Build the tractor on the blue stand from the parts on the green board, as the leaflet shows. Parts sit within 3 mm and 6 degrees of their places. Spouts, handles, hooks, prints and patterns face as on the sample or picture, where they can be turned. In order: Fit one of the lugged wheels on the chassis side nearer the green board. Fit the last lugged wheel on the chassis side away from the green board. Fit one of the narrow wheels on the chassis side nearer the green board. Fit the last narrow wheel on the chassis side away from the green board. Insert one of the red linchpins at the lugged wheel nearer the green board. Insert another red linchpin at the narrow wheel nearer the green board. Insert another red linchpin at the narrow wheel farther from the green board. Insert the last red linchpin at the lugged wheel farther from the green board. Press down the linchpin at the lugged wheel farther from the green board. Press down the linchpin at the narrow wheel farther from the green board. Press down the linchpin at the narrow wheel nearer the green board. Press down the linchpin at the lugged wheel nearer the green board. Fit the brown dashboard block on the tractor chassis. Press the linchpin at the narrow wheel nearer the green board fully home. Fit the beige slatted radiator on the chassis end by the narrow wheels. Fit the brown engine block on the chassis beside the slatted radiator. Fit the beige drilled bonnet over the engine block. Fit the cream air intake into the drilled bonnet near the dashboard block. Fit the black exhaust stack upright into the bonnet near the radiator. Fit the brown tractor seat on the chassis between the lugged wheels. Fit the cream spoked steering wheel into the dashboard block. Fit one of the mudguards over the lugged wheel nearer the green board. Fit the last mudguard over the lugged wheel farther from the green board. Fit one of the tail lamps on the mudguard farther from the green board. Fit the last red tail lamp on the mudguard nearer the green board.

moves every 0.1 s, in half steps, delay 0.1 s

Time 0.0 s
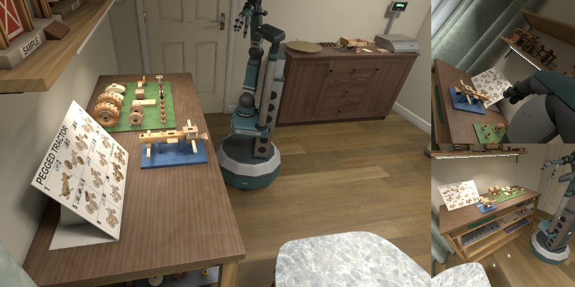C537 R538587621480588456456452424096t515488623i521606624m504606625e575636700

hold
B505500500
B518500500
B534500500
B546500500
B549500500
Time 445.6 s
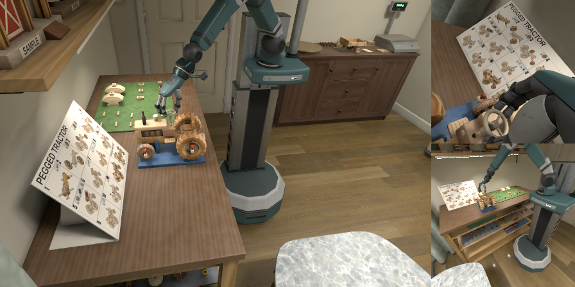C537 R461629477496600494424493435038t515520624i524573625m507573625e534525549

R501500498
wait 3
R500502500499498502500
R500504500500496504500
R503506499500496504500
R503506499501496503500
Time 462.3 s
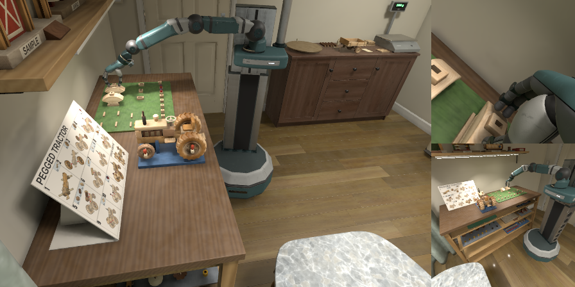C537 R363659602492600498402491481039t515520624i524574626m506574625e477581628

Rt500506500i500493500m500495500
Rt500505500i500493499m500495500
Rt500504500i500493499m500495500
Rt500504500i500494500m500495500
Rt500505500i499500500m500495500
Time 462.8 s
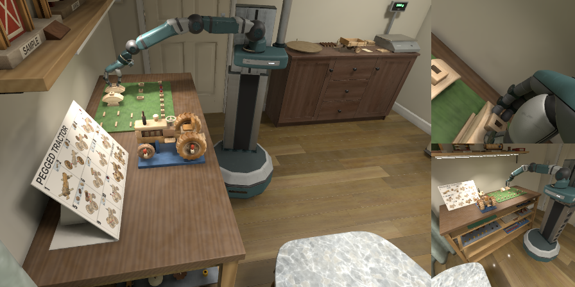C537 R363659602491600498402491481022t516527625i524563625m506566625e477581628

Rt499500500m500495500
Rt500502499i499498499m500499500
Rt500510497i499492498m500497498
Rt502520494i499489497m499493496
Rt502525491i498487496m499490495
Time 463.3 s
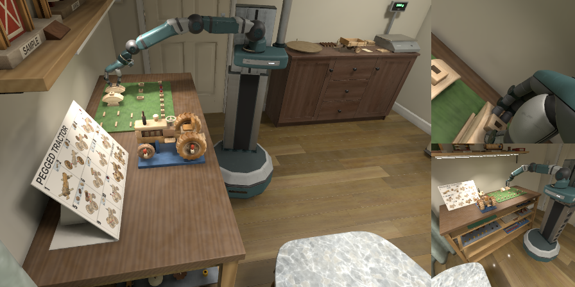C537 R363659602492600498402491481019t515529624i524562625m506563625e477581628

hold
Ri498487496
R500498500t503523492m500490496
R500484500
R502468501
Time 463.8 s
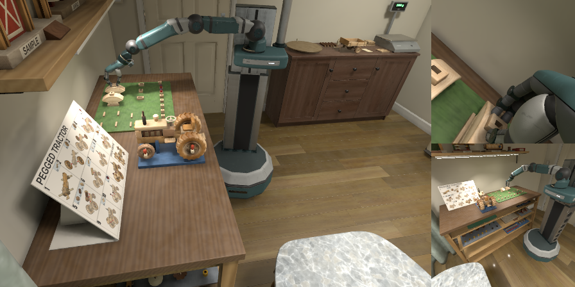C537 R363659602492600498402491481016t515530624i524561626m506562625e477581628

R511450506
R523442512
R547440527500502500500
R573448541500504500500
R591452550500506500500
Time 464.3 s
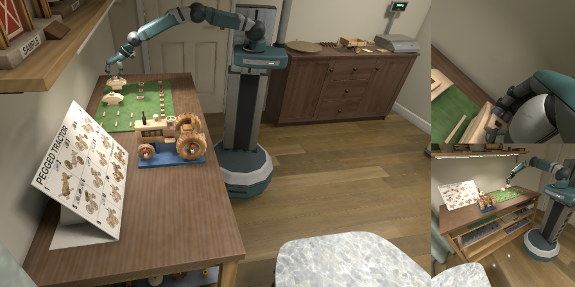C537 R368647605491600498402491482016t515530624i524561626m507562625e480563629

R595456552501506498500
R592460553501506498500
R592460553501506498500
R594460554501506498500
R592460553499508497500
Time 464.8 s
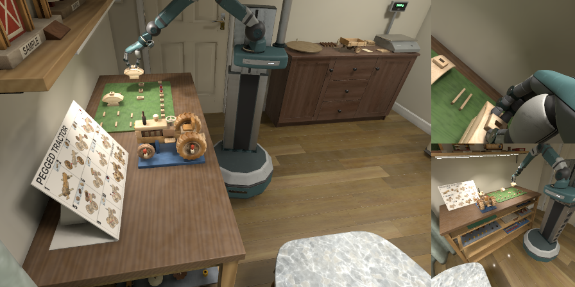C537 R392636618490600499401490487016t515530624i524561626m507562625e496534635

R592462553499508497500
R591462555501508498500
R593460556501508498500
R592460553501510498500
R592460553499510497500
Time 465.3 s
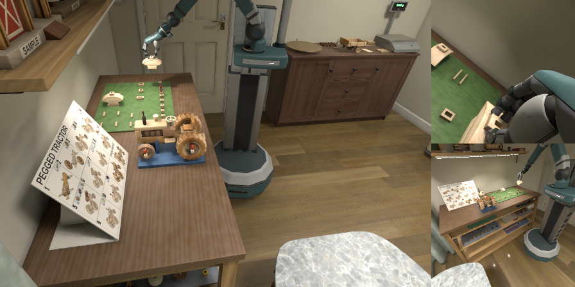C537 R416625631490600499401490494016t515530624i524561626m507562625e515517641

R591462555501510498500
R589462554501512498500
R584464551501512498500
R566470542501510498500
R547478531501508498500t504523492i497486495
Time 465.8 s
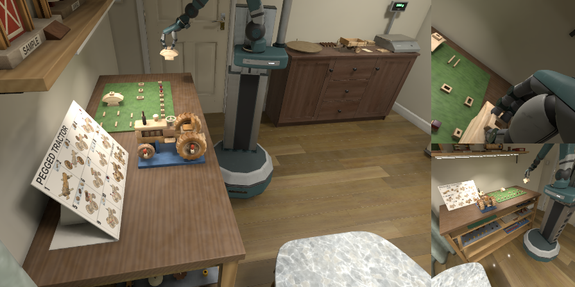C537 R440616644490600500401490504016t515530624i524561626m507562625e539507645

R525490517
hold
R501498503
R499498502
B500500501
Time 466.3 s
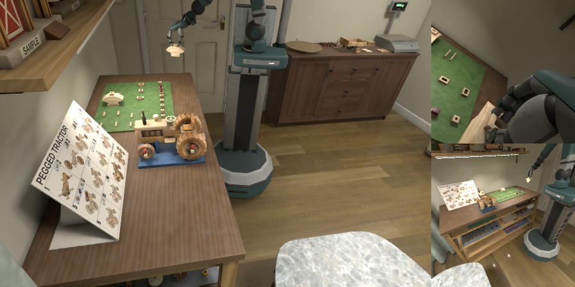C537 R446613648491600501401491507016t516530624i524561626m507562625e547505645

B500500511
B500500528
B500500546
R501500498 B500500558
B500500562
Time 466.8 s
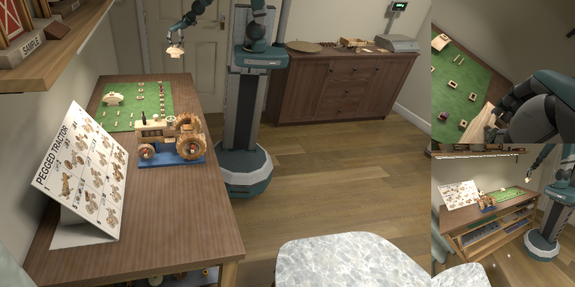C537 R447613640491600500400491500016t516530624i524561626m507562625e548505644

B500500559
B500500547
B500500529
B501500511
R497500501 B506500500
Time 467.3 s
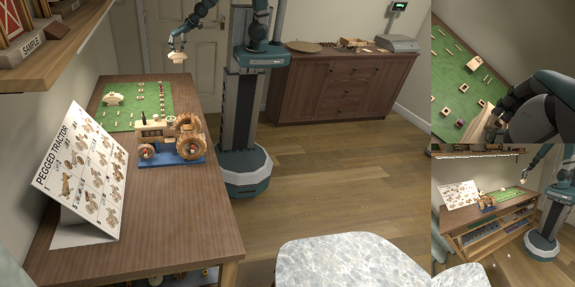C537 R453613620491600498402491482016t516530624i524561626m507562625e551505642

B514500498
B524500499
B532500500
B539500500
B546500500
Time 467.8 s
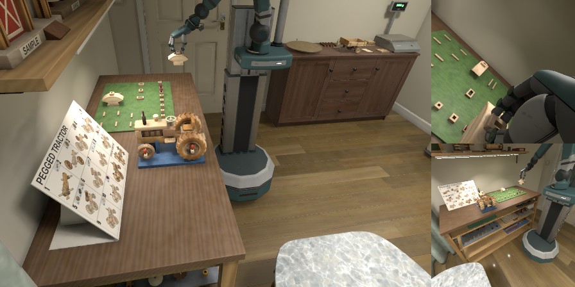C537 R454613611491600498402491482016t516530624i524561626m507562625e552505633

B553500500
R501498498 B560500500
B564500501
B568500501
Rt502523492m499492496 B570500501
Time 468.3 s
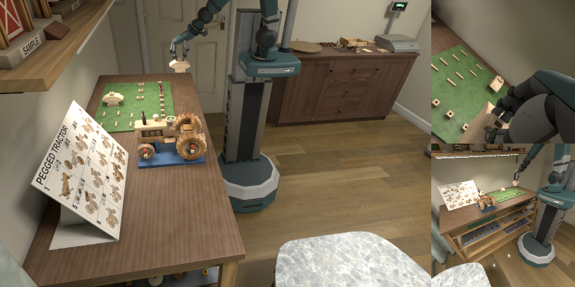C537 R460613583491600498402491482016t516530624i524561626m507562625e558505605

R501500498 B571500500
B573500501
B573500501
B572500501
B569500500
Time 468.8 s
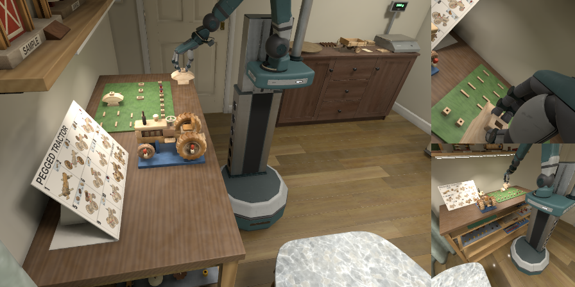C537 R467613545491600498402491481016t515530624i524561626m506562624e565505568

B565500500
B560500500
B555500501
B549500501
B542500500
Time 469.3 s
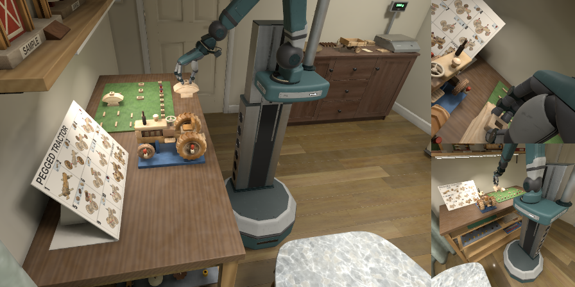C537 R474613512491600499402491481016t515530624i524561626m506562624e572505535

B535500500
B527500500
B518500500
B509500500
hold
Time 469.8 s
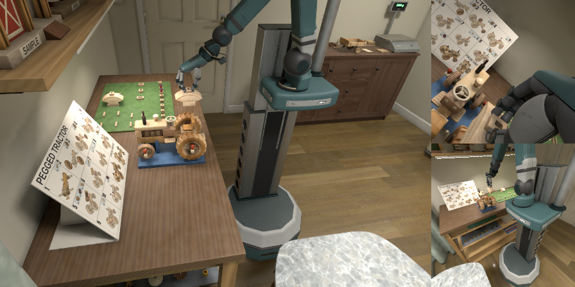C537 R478613495491600499402491481016t515530624i524561626m506562624e575505518

hold
hold
Rt503522492i498485494m500492497
hold
hold
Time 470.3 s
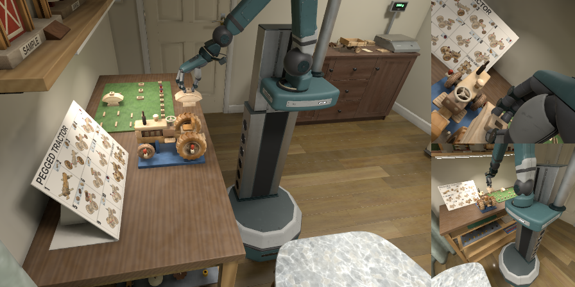C537 R478613495491600498402491481016t515530624i524561626m506562624e575505517

R499518493496502498500
R497538485495504497500
R496556482493504496500
R495560484493504496500
R498554490
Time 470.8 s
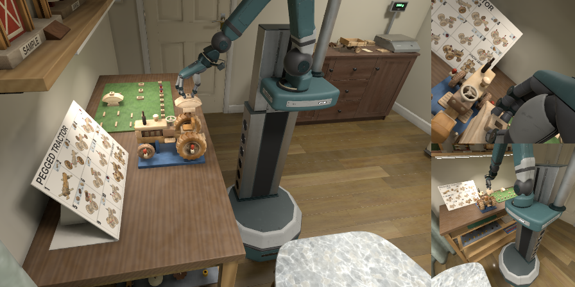C537 R477620492493600496402492484016t515530624i524560625m507562625e569507516

R500544496497502501500t504523492
R500532500
R500520500
R500510500
hold
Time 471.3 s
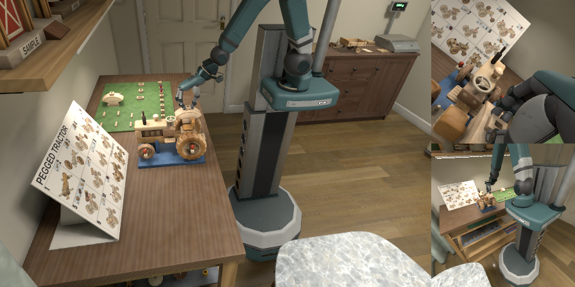C537 R477630491493600493401493485016t515530624i524560625m507562625e560510514

hold
hold
R501502503
R500506504498504499500
R500510504
R499512502498502499500t505523492
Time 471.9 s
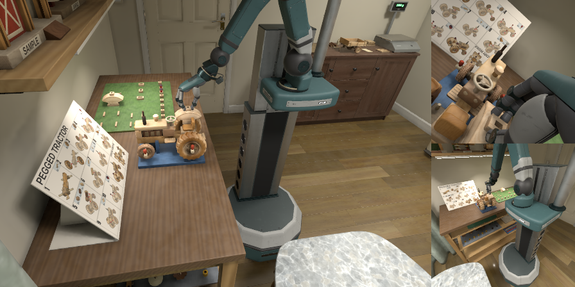C537 R477631491494600493401493487016t515530624i524560625m507562625e559510514

R500514500
R500512500
hold
hold
hold
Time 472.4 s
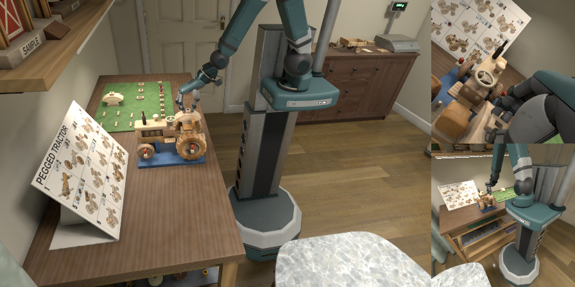C537 R477634492494600492401493488016t516530624i524561625m507562625e556511513

R500508500t505528490i497483493m499490496
R500512500t505529489i496482493m499489496
R500514500
R501516498
R501516498
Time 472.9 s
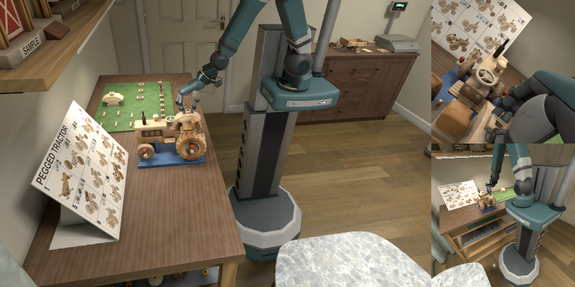C537 R477635492494600492401493488016t515530624i523561625m506562625e555511513

R502516501503498499500
R502516501
R502516501
R501518503500500500500
Rt502529488i499484494m499488494
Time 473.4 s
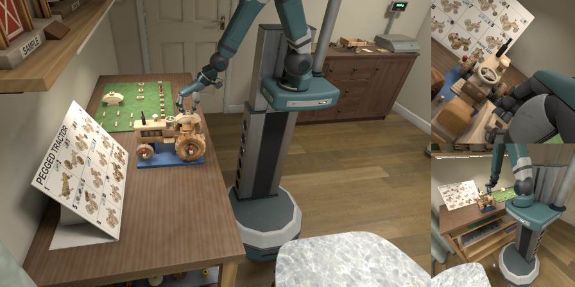C537 R477636491494600493401493487016t516530624i522561625m506562625e554512513

R501520503
hold
R501512503
R501504503
hold
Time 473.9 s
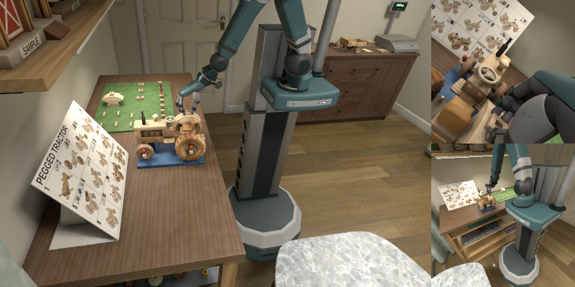C537 R477636491494600493401493487016t516530624i524561625m506562625e554512513

R501504503
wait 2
R502506501t504533485i497482493m499486493
R502510501t504534485m499485493
R500514500501498498500t504535485
R501516498
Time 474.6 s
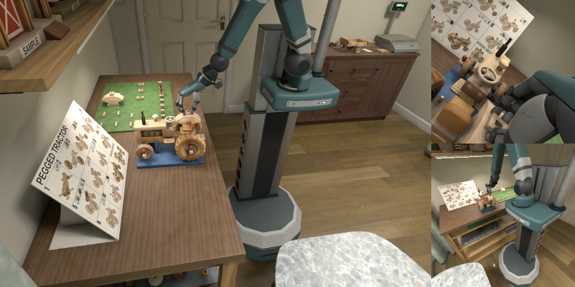C537 R477636491494600493401493487016t516531624i525561625m505562625e554512513

R501518498
R500520500
R500520500503498499500
R500520500
hold
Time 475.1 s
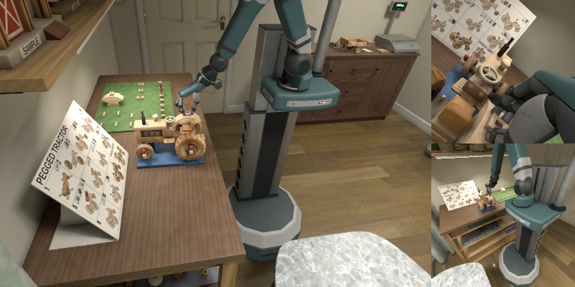C537 R477637491495600493401494485015t516531624i525561626m505562625e553512512

hold
R502510501
R502500501
R502498501
hold
hold
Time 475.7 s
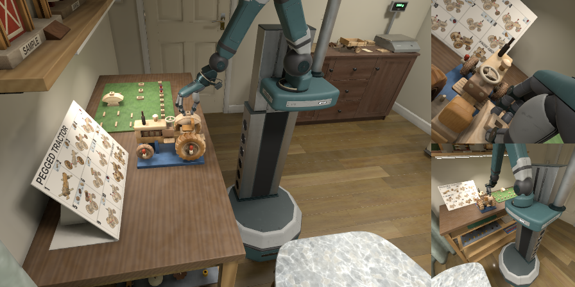C537 R477637491495600494401494485016t516531624i525561626m505562625e554512512

R500500500
hold
hold
R500500496
R501502494500498500500
R500502491501498498500
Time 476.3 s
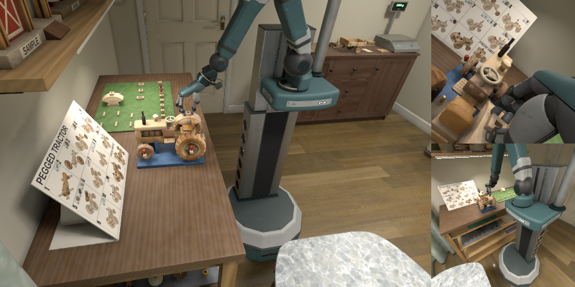C537 R477637491495600494401494485016t516531624i525561626m505562625e554512512

R500504491
hold
hold
hold
hold
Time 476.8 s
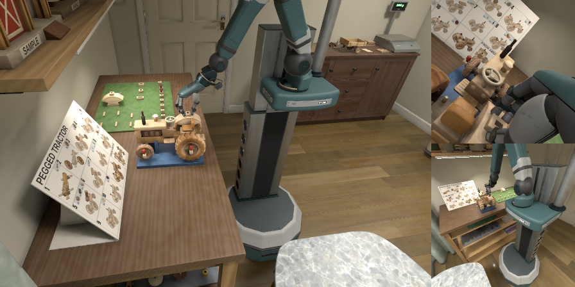C537 R477637490495600494401494484016t515531624i525561626m505561624e554512512

hold
hold
hold
hold
hold
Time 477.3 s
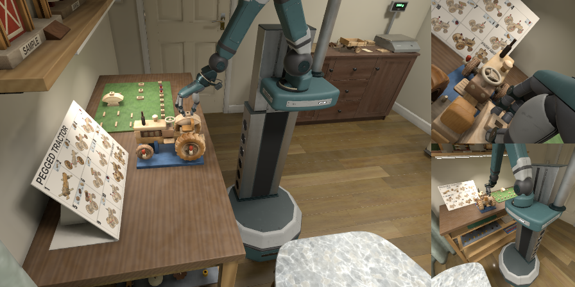C537 R477637490495600494401494484016t516531624i525561626m505561624e554512512

hold
R503502499
hold
hold
hold
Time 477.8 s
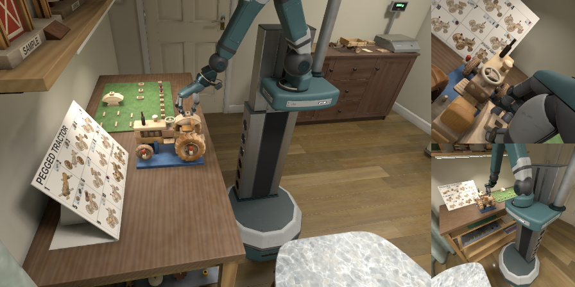C537 R477637489495600494401494484016t516531624i525561626m505561624e554512512

hold
hold
hold
hold
hold
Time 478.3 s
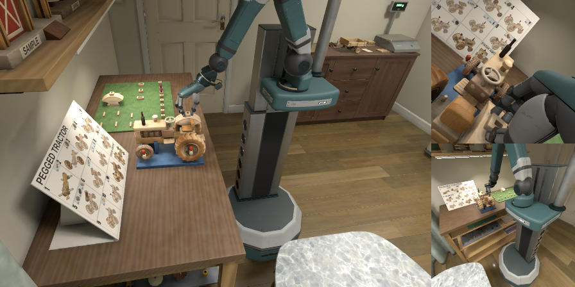C537 R477637489495600494401494484016t516531624i525561626m505561624e554512512

hold
hold
hold
hold
hold
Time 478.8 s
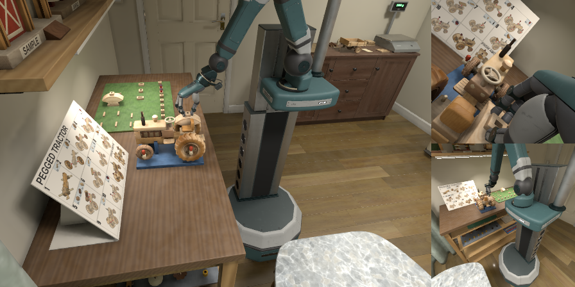C537 R477637489495600494401494484016t516531624i525561626m505561624e554512512

hold
hold
hold
hold
hold
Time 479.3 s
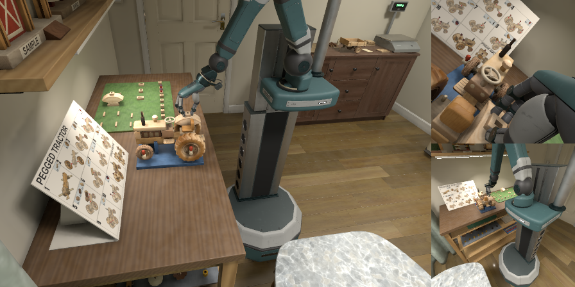C537 R477637489495600494401494484015t516531624i525561626m505561624e554512512

hold
hold
hold
hold
hold
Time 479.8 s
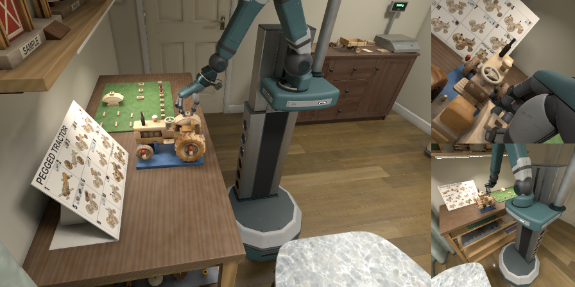C537 R477637489495600494401494484015t516531624i525561626m505561624e554512512

hold
hold
hold
hold
hold
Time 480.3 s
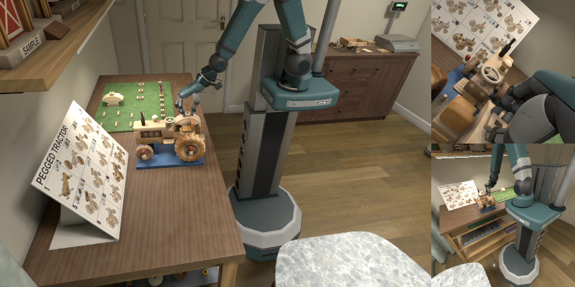C537 R477637489495600494401494484015t516531624i525561626m505561624e554512512

hold
hold
hold
hold
hold
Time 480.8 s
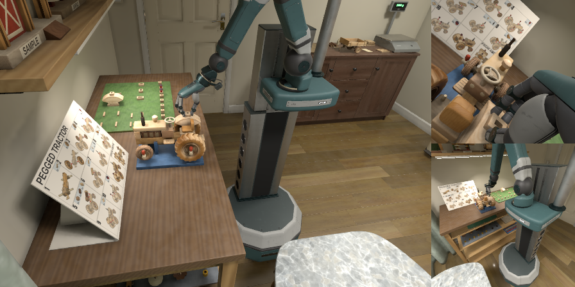C537 R477637489495600494401494484015t516531624i525561626m505562624e554512512

hold
hold
hold
hold
hold
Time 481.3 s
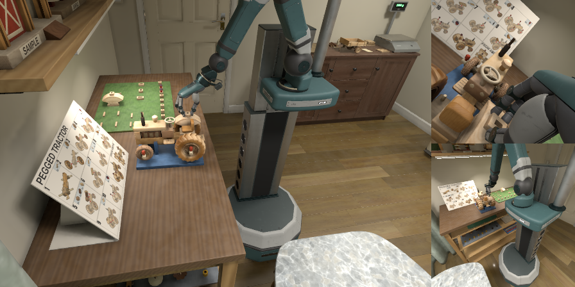C537 R477637489495600494401494484015t516531624i525561626m505562625e554512512

hold
hold
hold
hold
hold
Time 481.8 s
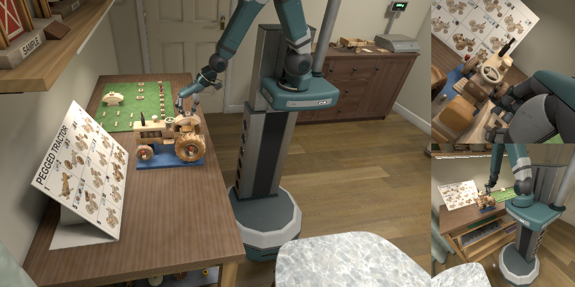C537 R477637489495600494401494484016t516531624i525561626m505562625e554512512

hold
hold
Rt502534484i496481492m500486493
hold
hold
